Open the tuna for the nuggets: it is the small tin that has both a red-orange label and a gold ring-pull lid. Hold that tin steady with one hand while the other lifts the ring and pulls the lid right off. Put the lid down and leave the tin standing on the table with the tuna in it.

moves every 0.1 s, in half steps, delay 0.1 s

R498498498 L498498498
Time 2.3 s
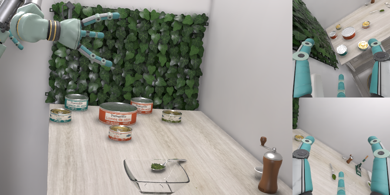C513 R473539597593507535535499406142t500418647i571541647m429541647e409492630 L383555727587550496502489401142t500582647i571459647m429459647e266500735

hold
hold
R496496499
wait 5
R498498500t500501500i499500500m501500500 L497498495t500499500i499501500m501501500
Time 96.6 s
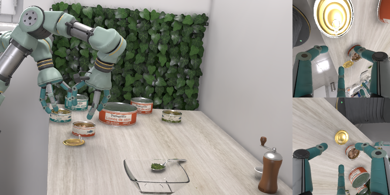C513 R461600618475595518477476594080t500452646i542524647m458524647e410536634 L428615667538590479582479554075t500546647i540477646m461478647e346568717

hold
hold
hold
hold
hold
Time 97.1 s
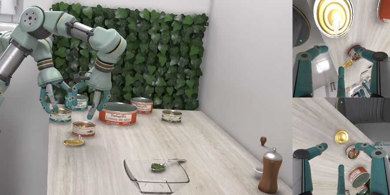C513 R461601619475595518477476594080t500452646i542524647m458524647e411536634 L428615667538590479582479554075t500546647i540477646m461478647e346568717

done
